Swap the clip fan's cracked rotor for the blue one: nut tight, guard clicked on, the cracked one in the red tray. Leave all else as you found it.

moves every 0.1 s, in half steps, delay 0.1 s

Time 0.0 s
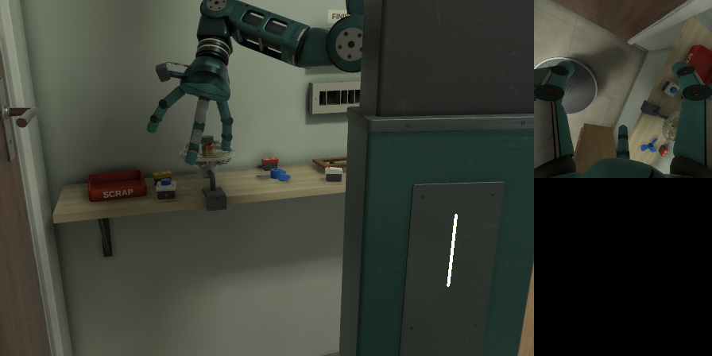C517 R463547466469595504483490598148t500416653i573542653m427542653e537503456

hold
B500500502
B500500506
B500500512
B500500519
B500500526
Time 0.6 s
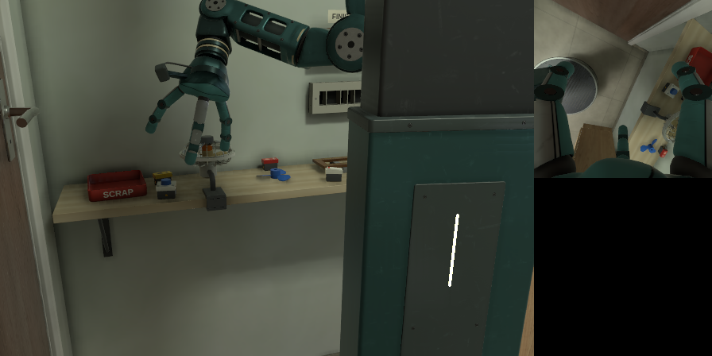C517 R462547464469595504482490598148t500416653i573542653m427542653e537503456

B500500532
B500500537
B500500542
R501500498 B500500548
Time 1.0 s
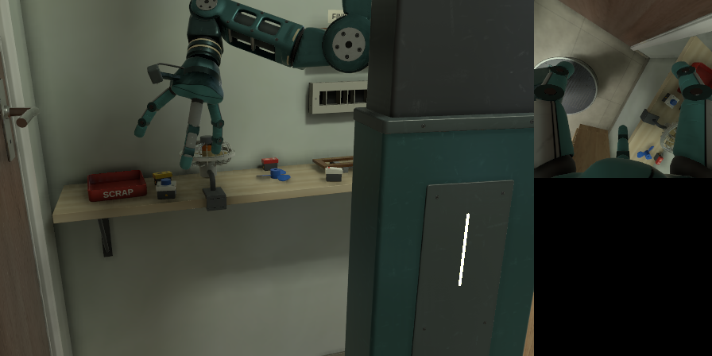C517 R460547456469595501473490596148t500416653i573542653m427542653e535503454

B500500553
B500500558
B500500562
R498500499 B500500567
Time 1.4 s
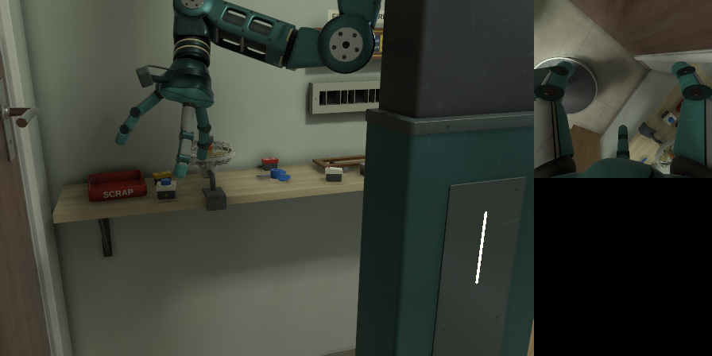C517 R457547441469595496459490591148t500416653i573542653m427542653e531503451

B500500571
B500500575
B500500578
B500500580
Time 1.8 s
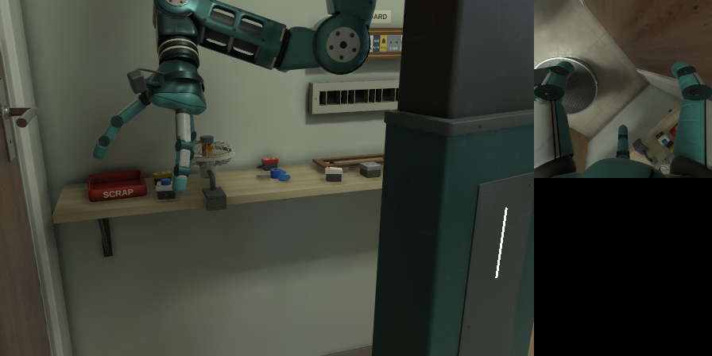C517 R456547420471595490441490580148t500416653i573542653m427542653e527503446

B500500583
B500500585
B500500587
B500500588
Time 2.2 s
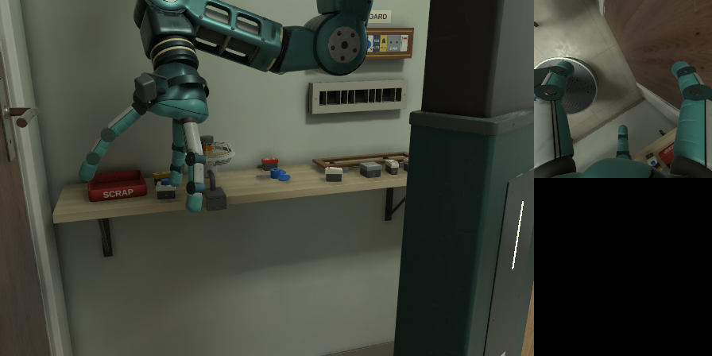C517 R461547397474595483424490564148t500416653i573542653m427542653e524503439

R503500499 B500500588
B500500589
B500500588
B500500588
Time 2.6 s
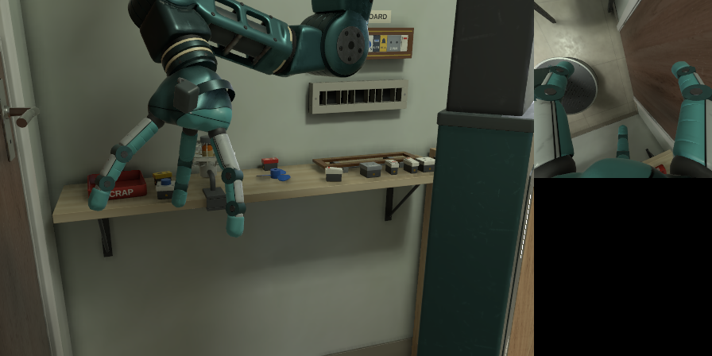C517 R473547374479595477410490542148t500416653i573542653m427542653e523503430

B500500586
B500500585
B500500583
B500500581
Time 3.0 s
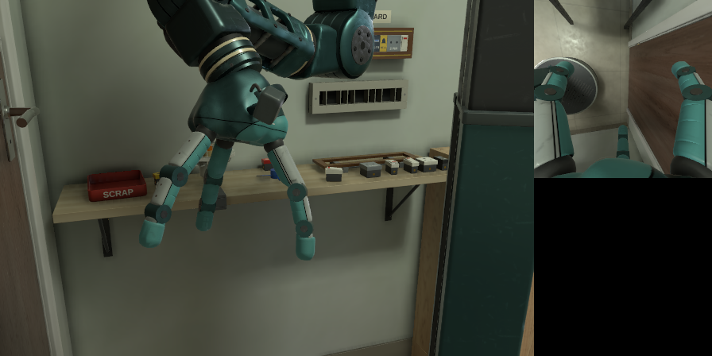C517 R487547358485595473403490521148t500416653i573542653m427542653e524503423

B500500577
B500500574
B500500570
R497500501 B500500566
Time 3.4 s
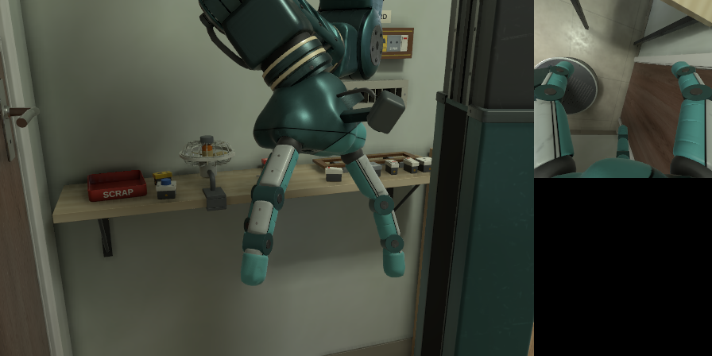C517 R508547343492595470401490496148t500416653i573542653m427542653e526503416

B500500561
B500500557
B500500552
B500500546
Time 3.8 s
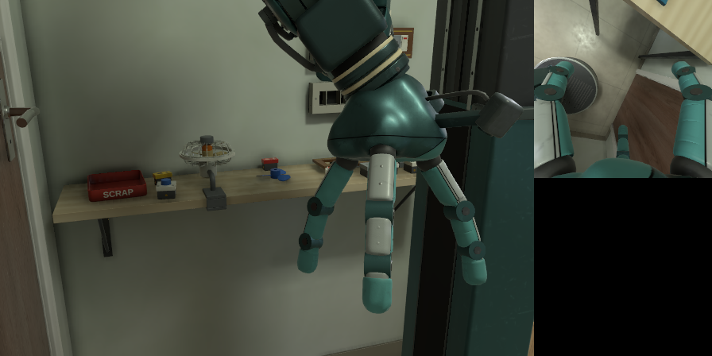C517 R525547336498595469403490477148t500416653i573542653m427542653e529503411

B500500540
B500500535
B500500530
B500500524
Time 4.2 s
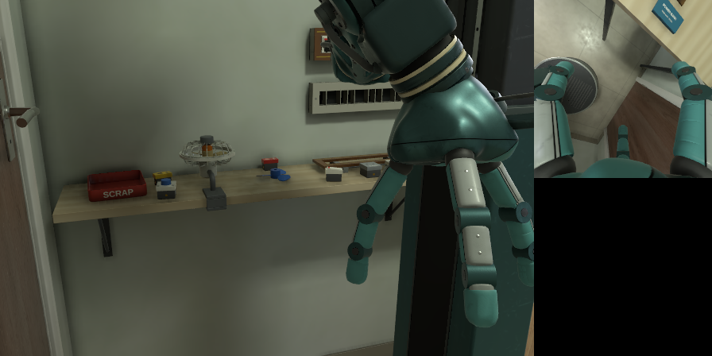C517 R537547333502595469407490466148t500416653i573542653m427542653e532503408

B500500517
R497500501 B500500511
hold
B506500493
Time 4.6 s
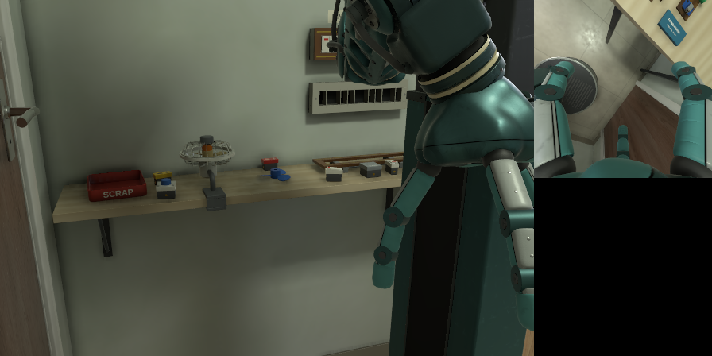C517 R542547332503595469409490460148t500416653i573542653m427542653e533503407

B517500476
B530499458
R490500498 B539498443
B546497434
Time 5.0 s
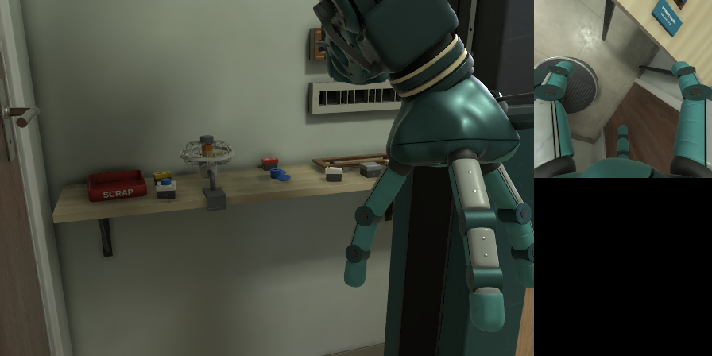C517 R535547331501595469407490464148t500416653i573542653m427542653e526503406

R491500501 B549497432
B548497435
B543498442
B534498453
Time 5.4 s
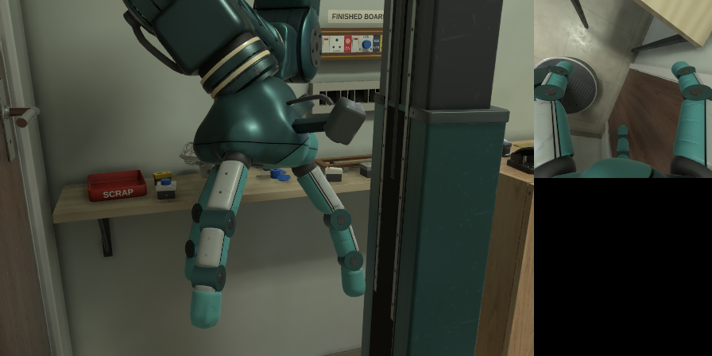C517 R491547333496595470402491485148t500416653i573542653m427542653e502503408

B522499469
B509499487
R510500497
hold
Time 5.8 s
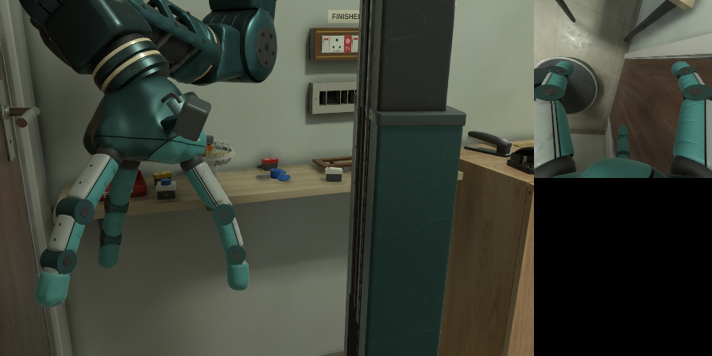C517 R471547338493595470401491494148t500416653i573542653m427542653e490503411

hold
hold
hold
R489500515499512493500 B500500500
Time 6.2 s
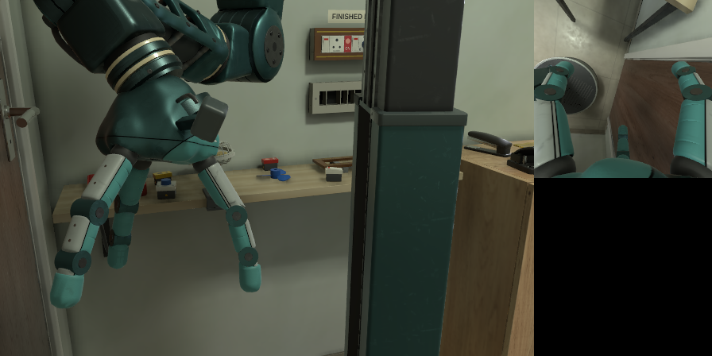C517 R474547337492595470401490494148t500416653i573542653m427542653e491503411

R485498533497526486500
R475498557495540481500
R462496573494552478500
R448498591494560478500
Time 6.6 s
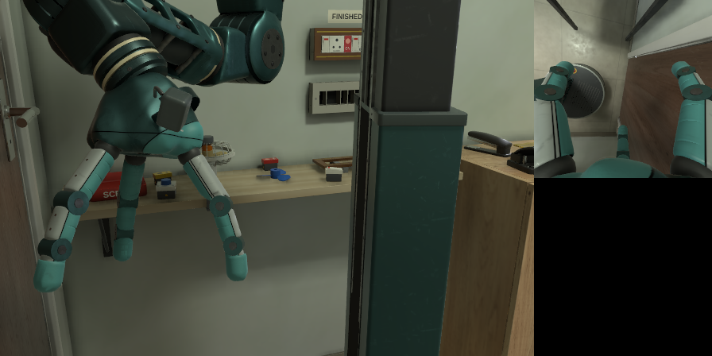C517 R470547344496595469401499511148t500416653i573542653m427542653e492504416

R439498602497562481500
R438500611499562487500
R440500614501562492500
R447502619502560494500
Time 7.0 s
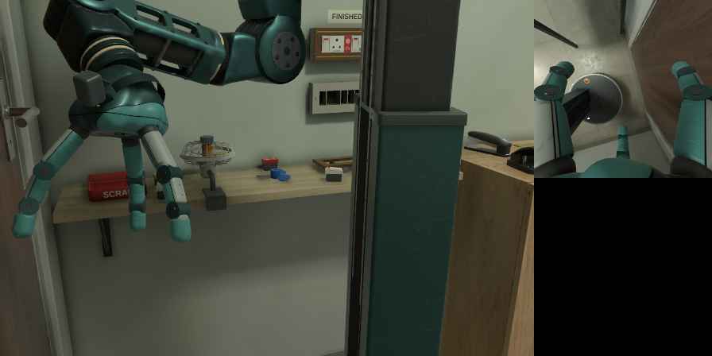C517 R458546364495594468416514552148t500416653i573542653m427542653e501505427

R453502621505560498500
R458504623507560499500
R464504626506560500500
R471504629508560501500
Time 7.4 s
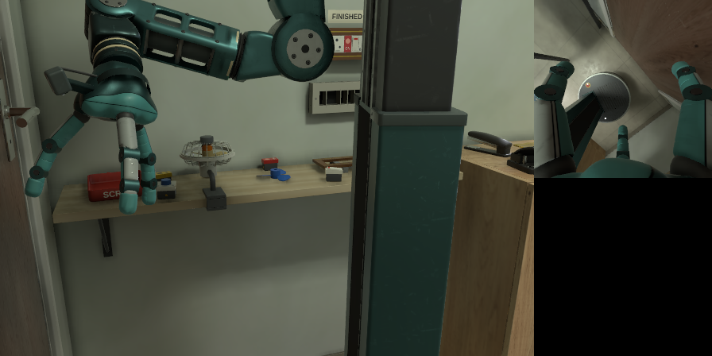C517 R449546386487595472442516580148t500416653i573542653m427542653e511504427

R479502630510560502500
R489502632509562504500
R496500632509562506500
R502500633508564507500
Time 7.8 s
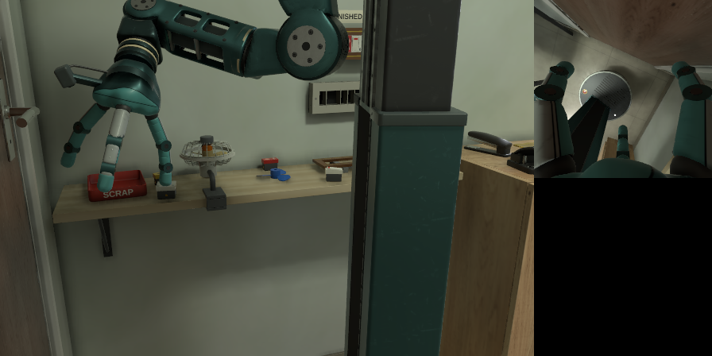C517 R443547417475596485487512598148t500416653i573542653m427542653e516503419

R507498630510564508500
R512496630509564510500
R516494630510562513500
R522490630511560515500
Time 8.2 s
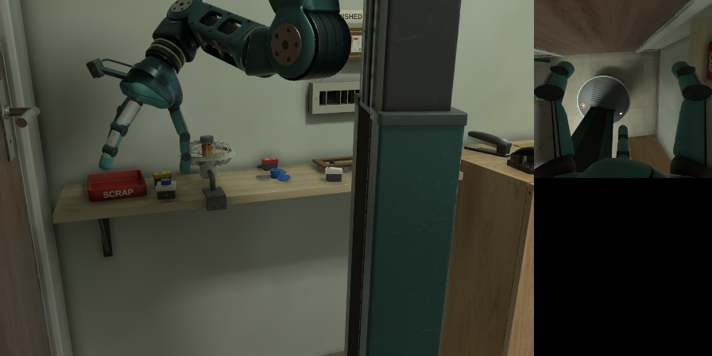C517 R444546444467594502532509594148t500416653i573542653m427542653e512503411

R528486628513560516500
R533482626513558516500
R538478624514556519500
R545474622515554521500
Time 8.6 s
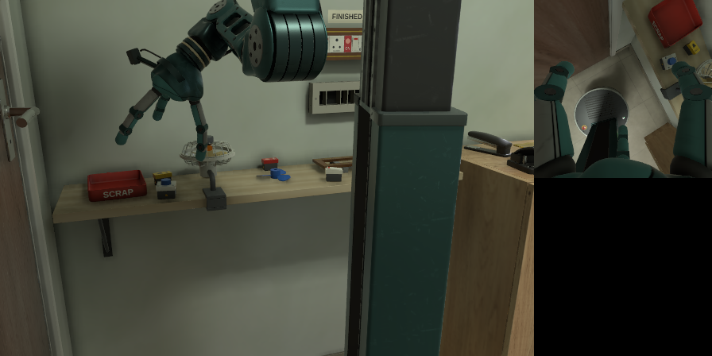C517 R449543471461589524568510573148t500416653i573542653m427542653e505503409

R551470618517554522500
R555464613517552522500
R559462609517552522500
R566458603518550525500
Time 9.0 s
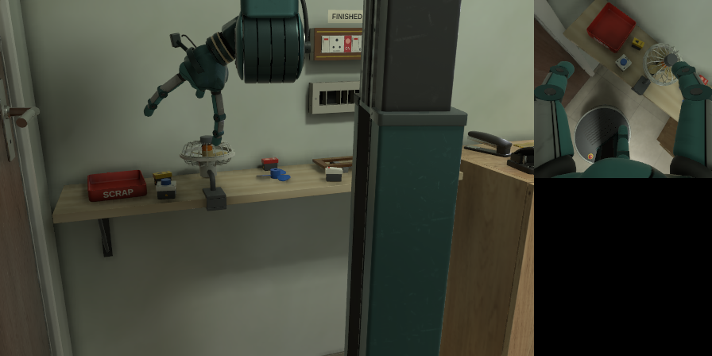C517 R458538494461580545587516547148t500416653i573542653m427542653e499504411

R573456597518548525500
R575454591518548525500
R574456584516544524500
R559464563514534519500
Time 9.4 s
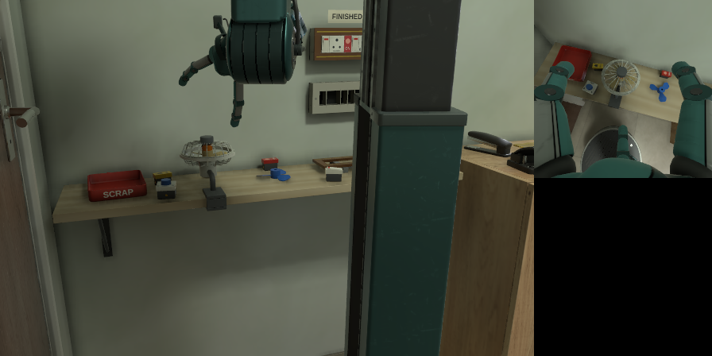C517 R475527518469566569594531513148t500416653i573542653m427542653e497504416

R540474544510524513500
R521488524506514507500
hold
hold
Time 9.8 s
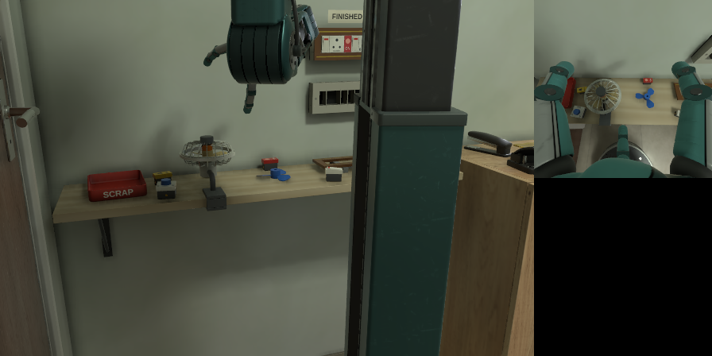C517 R484521528476558578591541498148t500416653i573542653m427542653e497505420

hold
hold
hold
B503500495
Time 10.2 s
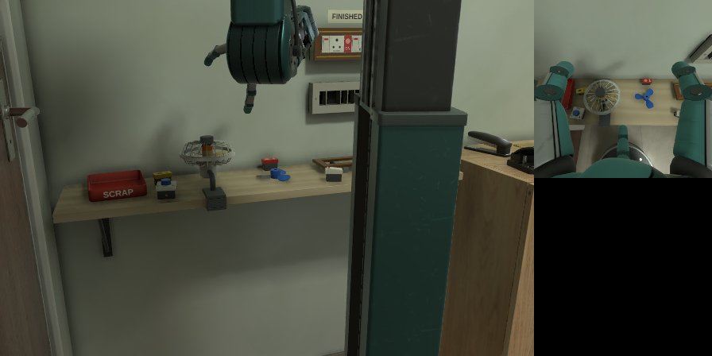C517 R484521529477557579591541497148t500416653i573542653m427542653e497505420

B510500481
B520499462
R496500500 B526499449
B527499449
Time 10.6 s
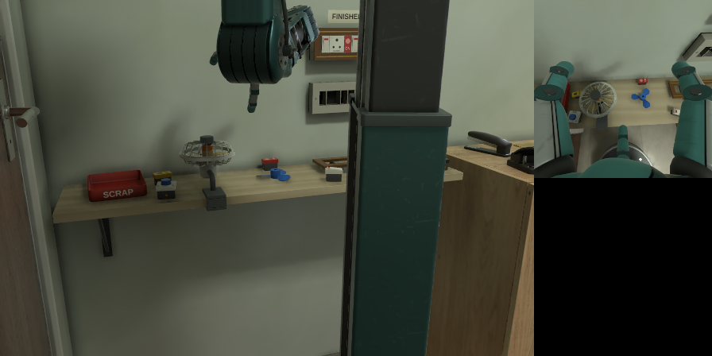C517 R488521531482557580591541490148t500416653i573542653m427542653e493505421

B522499459
B513500476
hold
R510498497
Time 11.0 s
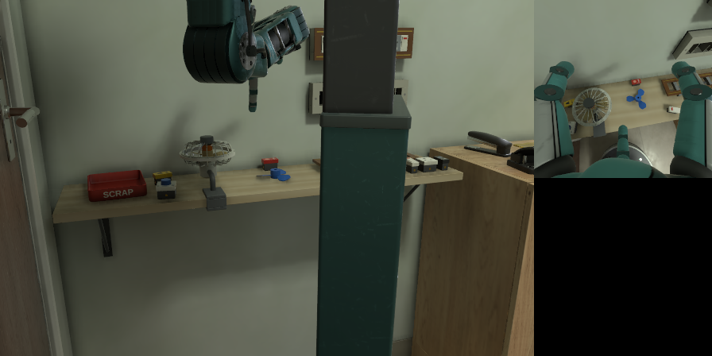C517 R489521535491558581590540481148t500416653i573542653m427542653e484505425

hold
hold
hold
hold
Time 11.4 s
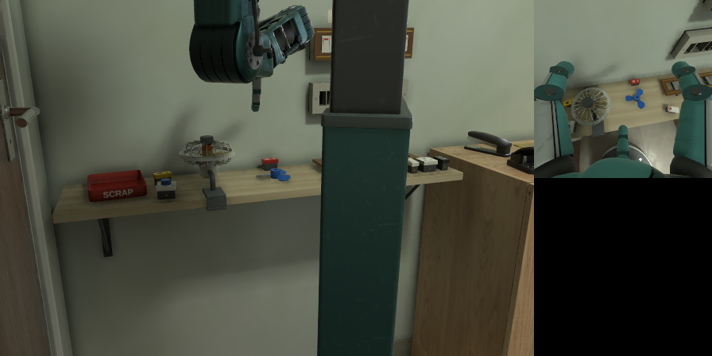C517 R490521534490557581589541482148t500416653i573542653m427542653e484505425

hold
hold
hold
hold
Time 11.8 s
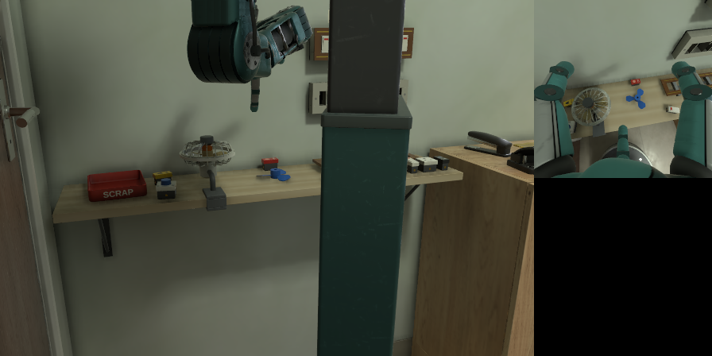C517 R490521535491557581589541482148t500416653i573542653m427542653e484505425

R480514501499498502500t500503500i497498500m503498500
R458532502t500509500i492496500m508496500
R435550501498496504500t500512500i490494500m510494500
R422560501498494506500t500510500i491495500m509495500
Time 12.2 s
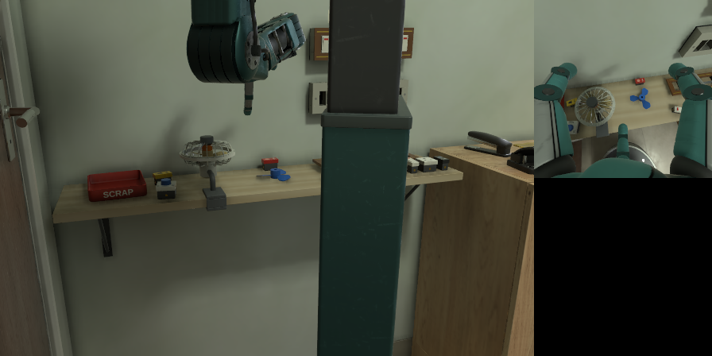C517 R484526535489558581589542482139t500422653i567539653m433539653e484505424

R416566500499494508500t500507500i491495500m509495500
R419564502499494508500t500505500i491495500m509495500
R435552501t500505500i491495500m509495500
R454534501498496504500t500506500i491495500m509495500
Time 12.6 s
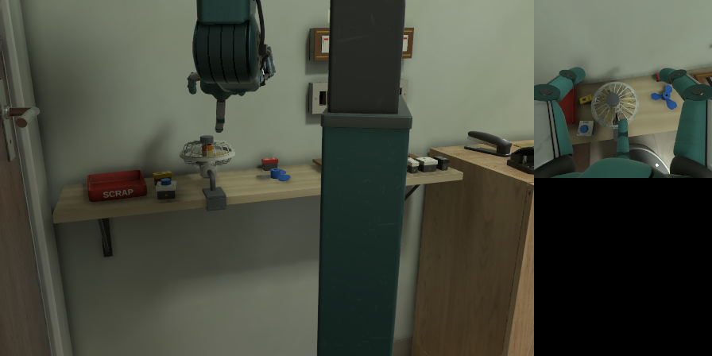C517 R467539535483558580588546485115t500432653i556532653m444532653e485504421

R476516501t500507500i490494500m510494500
Rt500508500i490494500m510494500
R500500500t500508500i490494500m510494500
Rt500508500i490494500m510494500
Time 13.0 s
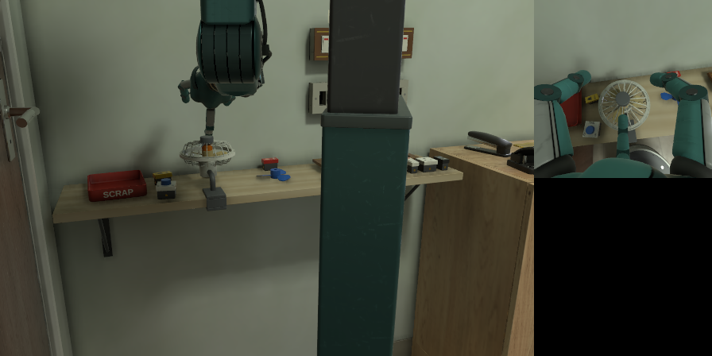C517 R463542535482558579587547486095t500440653i546527653m454527653e486505422

Rt500508500i490494500m510494500
Rt500508500i489494500m511494500
Rt500511500i489494500m511494500
Rt500512500i495497500m505497500
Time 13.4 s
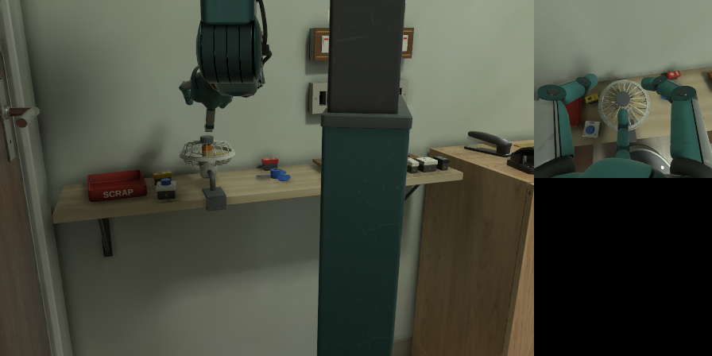C517 R463542535481558579587547486067t500451653i532519653m468519653e486505422

Rt500512500i495497500m505497500
Rt500513500
Rt500505498i491495497m509495497
Rt500515494i479488490m521488490
